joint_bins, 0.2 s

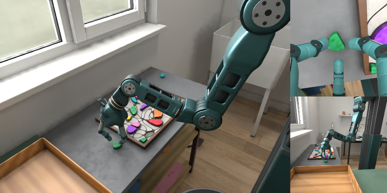R joints -22 6 106 16 -76 157, 432 172 830, 0 0 -100, -69 -72 0, 37, tips 0 -27 153, 23 13 153, -23 13 153. Torso joints 693. Base. Camera -17 576 1447, 49 -65 -58, -80 -60 -1

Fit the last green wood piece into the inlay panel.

124 127 126 125 132 132 64 128 128 128 128 128 128 128 128 128 128 128 128 128
